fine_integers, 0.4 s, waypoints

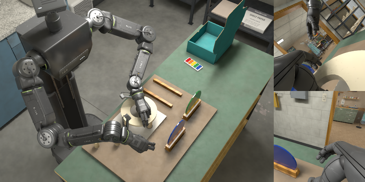R 621 -58 1044, 1 57 -82, 100 0 1, 41, tips 13 13 104, 20 66 105, 6 66 105, -8 34 56, -18 33 50. L 503 63 947, 43 -26 -86, -73 46 -51, 61, tips 13 -3 105, 20 -76 105, 6 -76 105, -8 -34 52, -18 -34 46. Base. Camera 992 -566 2205, -40 48 -78, 78 62 -2
62090,-5764,104395,-18760,-18733,-5966,4105,1257,1278,10438,1951,6643,10489,569,6643,10538,-835,3365,5590,-1754,3263,5014,50347,6268,94697,-13596,24503,-6575,6072,1276,-293,10467,2030,-7638,10540,583,-7612,10492,-836,-3444,5182,-1819,-3354,4619,0,0,0

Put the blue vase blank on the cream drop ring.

62059,-5751,104423,-18762,-18734,-5965,4152,1269,1227,10444,1953,6636,10471,579,6673,10545,-841,3392,5632,-1726,3266,5022,48977,10552,99089,-15311,23760,-7056,6123,1283,-224,10494,2007,-7669,10532,579,-7642,10493,-832,-3426,5424,-1778,-3304,4995,0,-2,-1
